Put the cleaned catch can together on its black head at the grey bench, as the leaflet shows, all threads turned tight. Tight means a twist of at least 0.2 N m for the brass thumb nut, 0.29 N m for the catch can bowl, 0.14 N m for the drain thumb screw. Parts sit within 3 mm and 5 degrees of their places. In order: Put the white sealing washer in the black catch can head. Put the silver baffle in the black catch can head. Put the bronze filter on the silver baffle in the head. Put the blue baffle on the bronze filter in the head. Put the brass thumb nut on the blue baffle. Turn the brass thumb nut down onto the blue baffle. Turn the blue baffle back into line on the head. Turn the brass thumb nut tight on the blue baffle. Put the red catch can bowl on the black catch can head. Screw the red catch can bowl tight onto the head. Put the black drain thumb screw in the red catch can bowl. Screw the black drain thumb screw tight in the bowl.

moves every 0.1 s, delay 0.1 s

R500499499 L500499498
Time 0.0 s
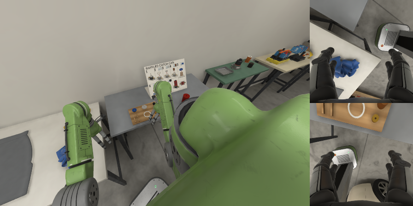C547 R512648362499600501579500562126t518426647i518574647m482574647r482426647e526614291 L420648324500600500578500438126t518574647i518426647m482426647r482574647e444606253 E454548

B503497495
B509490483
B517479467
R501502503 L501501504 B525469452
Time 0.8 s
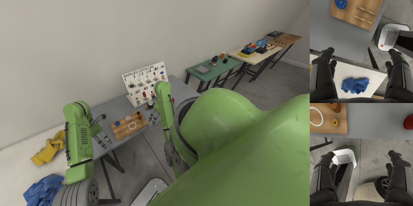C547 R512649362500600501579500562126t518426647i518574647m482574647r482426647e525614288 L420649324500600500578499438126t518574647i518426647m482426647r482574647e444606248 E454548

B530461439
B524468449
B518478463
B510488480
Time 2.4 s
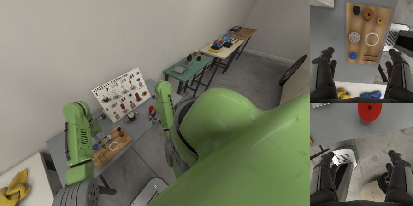C547 R512648362499600501579500561126t518426647i518574647m482574647r482426647e526614291 L420648325500600500578500437126t518574647i518426647m482426647r482574647e444606254 E454548

E579527
E597533
E593531
E567522
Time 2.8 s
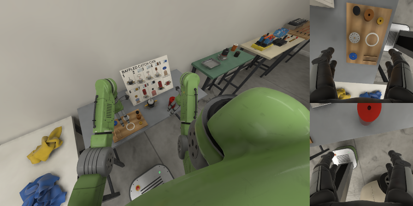C554 R551647354500600501594500534126t518426647i518574647m482574647r482426647e542613282 L452647347500600500555500416126t518574647i518426647m482426647r482574647e453605273 E472554

hold
hold
hold
hold
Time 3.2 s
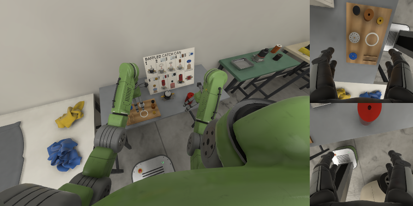C557 R571646345500600501599500517126t518426647i518574647m482574647r482426647e550612276 L472646356500600500539500408126t518574647i518426647m482426647r482574647e460604282 E482557

hold
hold
R491500502500497500500t500501500i500499500m500499500r500501500 L492498499501498500500
R481501505500492500500t500507500i500494500m500494500r500506500 L483496498502496500500
R468501508501485499500t500512500i500488500m500488500r500512500 L472494495503494500500
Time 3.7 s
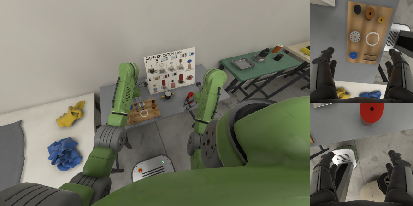C557 R569647346500600501598500520126t518427647i518573647m482573647r482427647e549612276 L470646356500600501541501409126t518574647i518426647m482426647r482574647e459604282 E483557

R458501510501479499500t500511500i500489500m500489500r500511500 L462492491504491499500
R448500508501468500500t500509499i500489499m500489499r500511499 L453490486505489499500
R444498506501458500500t500506500i500489500m500489500r500511500 L448488482506488500500
R447498502501453500500t500505500i500489500m500489500r500511500 L446487479506487501500
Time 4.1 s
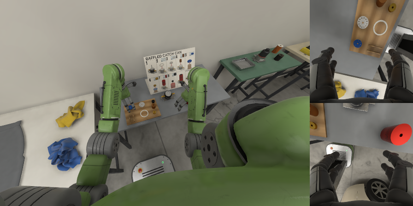C557 R550647350501600502583498555103t518440647i518559647m482559647r482441647e547613277 L454642352501600507553506415126t518574647i518426647m482426647r482574647e453606276 E483557

R451498499501450500500t500505500i500488500m500488500r500512500 L447487476506486501500
R456498496502449500500t500506500i500489500m500489500r500511500e496499500 L449487473506486501500e487502474
R460498495504449500500t500508500i500489500m500489500r500511500e495501496 L451487471505486502500
R462500493507450500500t500509500i500488500m500488500r500512500e497504489 L454487469505486502500
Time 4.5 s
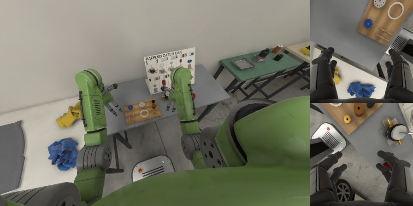C557 R530647350500600504524496597083t518447647i518546647m482546647r482454647e544612277 L432637342498599517569514429126t518574647i518426647m482426647r482574647e447609265 E483557

R462502490511451500500t500509500i500495500m500495500r500505500e500510483 L458488469505486502500e496501487
R460504489514452501500t500509500i500495500m500495500r500505500 L467490472504488502500
R458507488516453502500t500509500i500497500m500497500r500503500 L476492478504491502500
R454512489515456502500t500499500i500499500m500499500r500502500 L487495487502495502500
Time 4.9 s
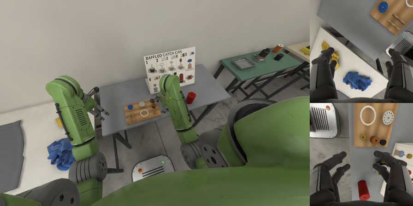C557 R513647347492598519454480586064t518458647i518538647m482538647r482462647e544615271 L415631331492597523580520444126t518574647i518426647m482426647r482574647e444610256 E483557

R451518489512460500500t500508499i500485498m500485498r500515498e504511489 L494498494
R456520492508470499500t500502500i500499500m500499500r500501500
R465518495504480498500t500508499i500491498m500491498r500509498 L500500499
R476514497502488498500t500501500i500506500m500506500r500494500
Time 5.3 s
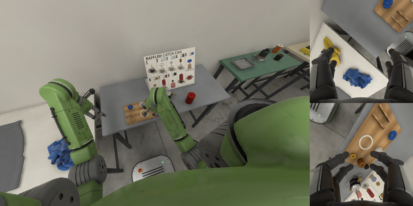C557 R493654343481595526417470548050t518464646i518530646m482530646r482470646e545620266 L412631328490597524581522446126t518574647i518426647m482426647r482574647e444611253 E483557

R486509498502493499500t500501500i500504500m500504500
R494505498501497500500r500494501
R497502498
R499500499
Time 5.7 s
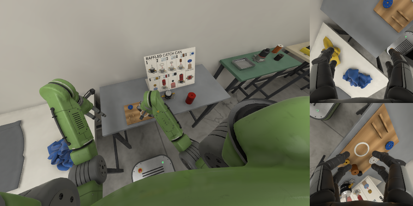C557 R487658343481595526413471539053t518465646i518534646m482534646r482466646e544622268 L412631328490597524581522446126t518574647i518426647m482426647r482574647e445611253 E483557

hold
hold
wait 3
R502499498 L501499498
hold
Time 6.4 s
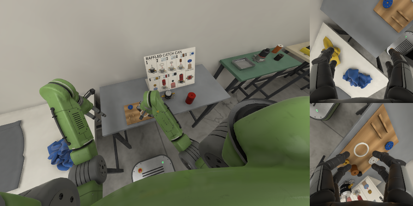C557 R487658343480594526413471539053t518465646i518534646m482534646r482465647e544622268 L412631328490597524581522446126t518574647i518426647m482426647r482574647e444611253 E483557

hold
L501499499
hold
R500500500
R497503502499500499500
R495507505497500498500
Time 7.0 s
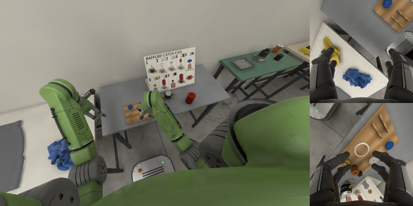C557 R487658342480594526413471539053t518465646i518534646m482534646r482465647e544622268 L413631328490597524581522446126t518574647i518426647m482426647r482574647e445611253 E483557

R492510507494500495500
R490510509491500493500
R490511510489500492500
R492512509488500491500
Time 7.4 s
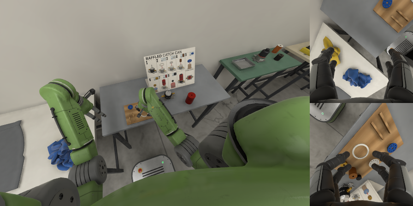C557 R484662345487597518411480542053t518465646i518534646m482534646r482465647e538621276 L413631328490597524581522446126t518574647i518426647m482426647r482574647e444611253 E483557

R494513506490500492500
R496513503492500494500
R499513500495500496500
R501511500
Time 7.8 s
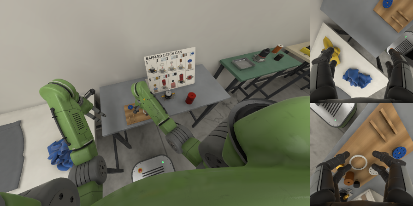C557 R482668348499600503410498543053t518465646i518534646m482534646r482465647e530617286 L413631328490597524581522446126t518574647i518426647m482426647r482574647e445611252 E483557

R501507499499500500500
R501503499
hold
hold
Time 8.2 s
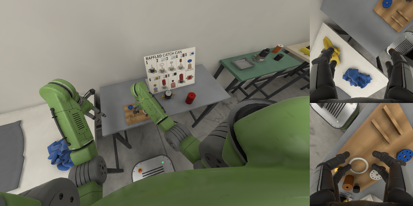C557 R481672348500600500410500543053t518465646i518534646m482534646r482465647e529618287 L413631328490597524581522446126t518574647i518426647m482426647r482574647e445611253 E483557

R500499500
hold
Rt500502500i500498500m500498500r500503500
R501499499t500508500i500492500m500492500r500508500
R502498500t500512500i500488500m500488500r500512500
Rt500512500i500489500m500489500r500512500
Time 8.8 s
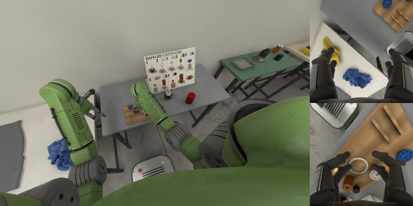C557 R481672348500600500410500543049t518467646i518533646m482533646r482467647e529618287 L413631328490597524581522446126t518574647i518426647m482426647r482574647e445611253 E483557

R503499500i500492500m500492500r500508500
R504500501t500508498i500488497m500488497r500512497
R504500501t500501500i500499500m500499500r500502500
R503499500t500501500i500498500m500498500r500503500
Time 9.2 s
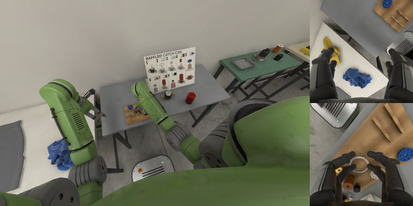C557 R482671349500600500410500543025t518480646i518521646m482521646r482480646e529618287 L413631328490597524581522446126t518574647i518426647m482426647r482574647e445611253 E483557

R503499500t500512496i500484494m500484494r500516494
Rt500501501i500500501m500500501r500500501
R502500500t500505499i500493498m500493498r500508498
Rt500510496i500486495m500486495r500515494
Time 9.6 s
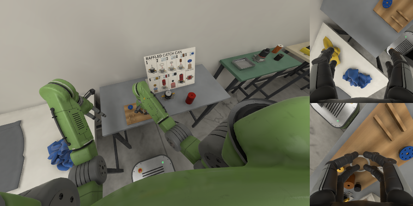C557 R483671349500600500410500543006t518488644i518510643m482510643r482490643e529618287 L413631328490597524581522446126t518574647i518426647m482426647r482574647e445611253 E483557

Rt500499501i500503502m500503502r500498501
Rt500506498i500492497m500492497r500508497
Rt500494504i500509505m500507504r500492504
Rt500502499i500496499m500496499r500503499
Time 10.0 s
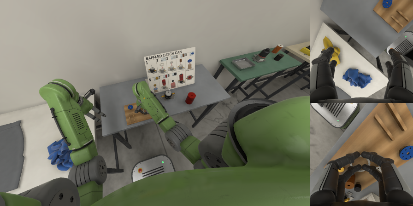C557 R484671349500600500410500543004t518489645i518509644m482509644r482492644e529618288 L413631328490597524581522446126t518574647i518426647m482426647r482574647e445611253 E483557

R501501499t500495502i500507503m500506503r500493503
R501503499r500495502
R501504499t500497502
R500503500i500503501
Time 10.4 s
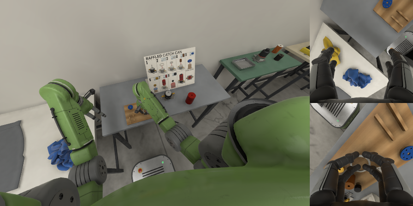C557 R484672349500600500410500543008t518487646i518511645m482511646r482489645e530618287 L413631328490597524581522446126t518574647i518426647m482426647r482574647e445611253 E483557

R500503500
R501503499
R501503499
R501503499
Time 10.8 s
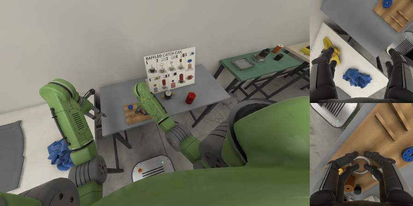C557 R484674349500600500410500543012t518486647i518514646m482514646r482486647e530619287 L413631328490597524581522446126t518574647i518426647m482426647r482574647e445611253 E483557

R501503499
R501499499
hold
R500500500
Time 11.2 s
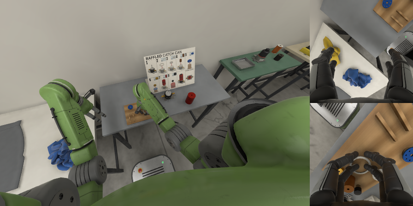C557 R484674349500600500410500543011t518486647i518514646m482514646r482487646e529619288 L413631328490597524581522446126t518574647i518426647m482426647r482574647e445611253 E483557

hold
hold
hold
R499499497
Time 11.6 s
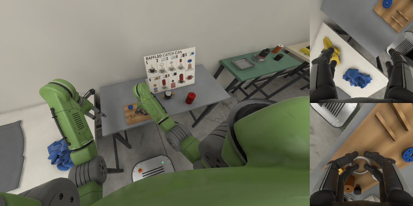C557 R484674349500600500410500543012t518486647i518514646m482514646r482486647e529619288 L413631328490597524581522446126t518574647i518426647m482426647r482574647e445611253 E483557

R496499493
R494499490
R493499488
R492499487
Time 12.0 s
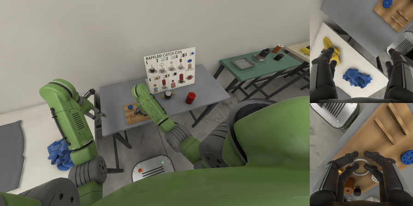C557 R482674347500600500410500543012t518486647i518514646m482514646r482486647e529619286 L413631328490597524581522446126t518574647i518426647m482426647r482574647e445611253 E483557

R492500486
R493500488
R494499490
R496499493
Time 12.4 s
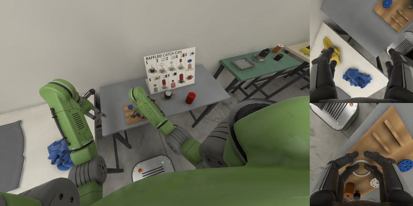C557 R479674342500600500410500543012t518486647i518514646m482514646r482486647e529620284 L413631328490597524581522446126t518574647i518426647m482426647r482574647e445611253 E483557

R499499496
R501497499
R501494501t500497500i500503500m500503500r500497500
R502494502t500492500i500508500m500509500r500491500
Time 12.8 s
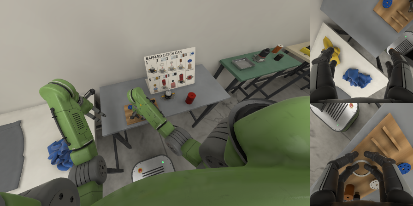C557 R478673340500600500410500543012t518486647i518514646m482514646r482486647e529620283 L413631328490597524581522446126t518574647i518426647m482426647r482574647e445611253 E483557

R502496502t500486500i500514500m500514500r500486500
R503498503t500483500i500517500m500517500r500483500
R503499504t500486500i500515500m500515500r500485500
R504499505
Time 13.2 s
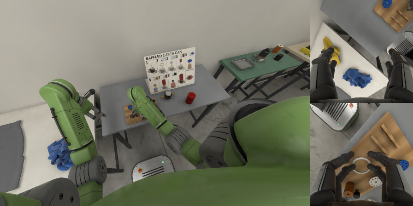C557 R478672341500600500410500543036t518473647i518525646m482525646r482474647e529619284 L413631328490597524581522446126t518574647i518426647m482426647r482574647e445611253 E483557

R505499506
R505499507
R504500507
R504500506
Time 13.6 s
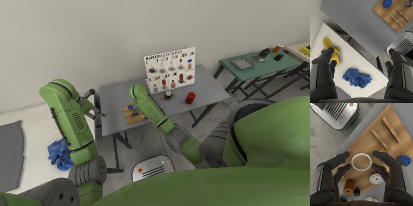C557 R480672344500600500410500543053t518465647i518535646m482535646r482465647e529619285 L413631328490597524581522446126t518574647i518426647m482426647r482574647e445611253 E483557

R504500505
R503500504
hold
hold
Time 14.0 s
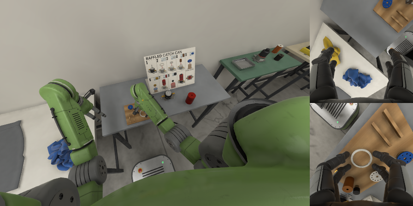C557 R481672347500600500410500543054t518465647i518535646m482535646r482465647e529618287 L413631328490597524581522446126t518574647i518426647m482426647r482574647e445611253 E483557

R501499500
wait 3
R499500501
R499500502
R499501501
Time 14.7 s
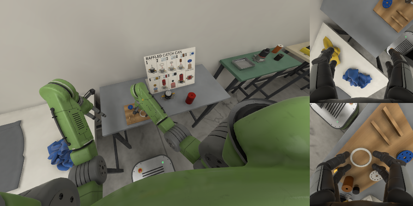C557 R481672348500600500410500543054t518465647i518535646m482535646r482465647e529618287 L413631328490597524581522446126t518574647i518426647m482426647r482574647e445611253 E483557

R500504499
R501505499
R501504499
R501504499
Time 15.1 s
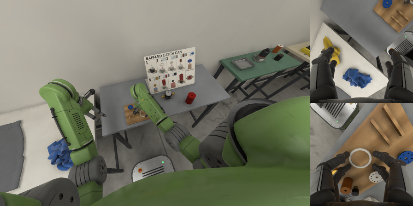C557 R481674348500600500410500543054t518465647i518535646m482535646r482465647e528619288 L413631328490597524581522446126t518574647i518426647m482426647r482574647e445611253 E483557

R501505499
R501499499
hold
hold
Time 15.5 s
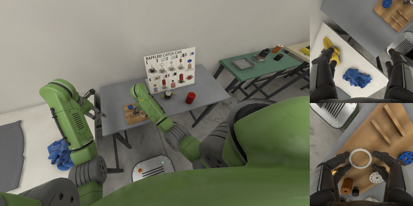C557 R480674348500600500410500543054t518465647i518535646m482535646r482464646e528619288 L413631328490597524581522446126t518574647i518426647m482426647r482574647e445611253 E483557

hold
Rr500501500
hold
Rt500501500i500499500m500499500r500501500
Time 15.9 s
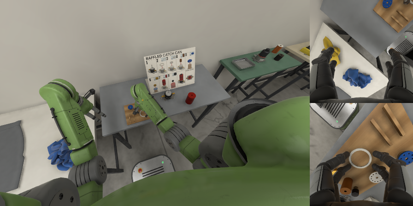C557 R481674348500600500410500543054t518465647i518535646m482535646r482465647e528619288 L413631328490597524581522446126t518574647i518426647m482426647r482574647e445611253 E483557

Rt500507500i500494500m500494500r500506500
Rt500512500i500488500m500488500r500512500
Rt500512500m500488500r500512500
Rt500502500i500498500m500498500r500502500
Rt500505498i500493498m500492498r500508498
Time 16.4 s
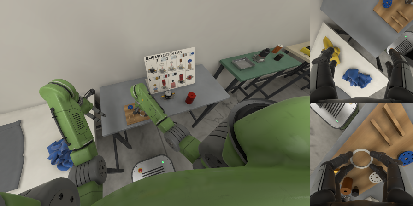C557 R481674348500600500410500543037t518475647i518527647m482528647r482472647e528619288 L413631328490597524581522446126t518574647i518426647m482426647r482574647e445611253 E483557

Rt500508497i500486496m500486496r500514496
Rt500511496i500483495m500483495r500518494
hold
hold
R502492500r500518495
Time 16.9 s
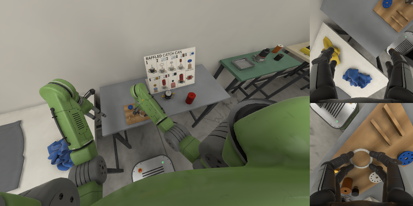C557 R481674348500600500410500543036t519475646i518527646m482527647r482472647e528619288 L413631328490597524581522446126t518574647i518426647m482426647r482574647e445611253 E483557

R505483501501500500500
R513474504504501503500
R522469506508501505500
R527469509511501507500
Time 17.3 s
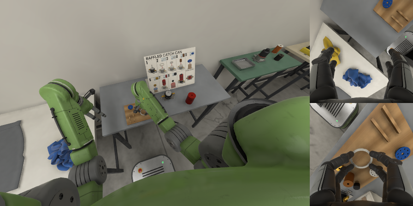C557 R483668349498600503410497544036t519476646i518527646m482527647r482472647e530618286 L413631328490597524581522446126t518574647i518426647m482426647r482574647e445611253 E483557

R529471512513502508500
R533472516515503507500
R536473521514503505500
R539474527509504501500
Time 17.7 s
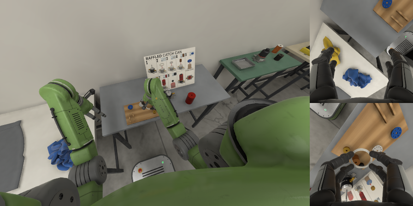C557 R495655355487597522413479544036t519476646i518527646m482527647r482472647e539619278 L413630328490597524581522446126t518574647i518426647m482426647r482574647e444611253 E483557

R541477532503505497500
R540482535496505495500
R538486536490504493500
R534491534485503493500
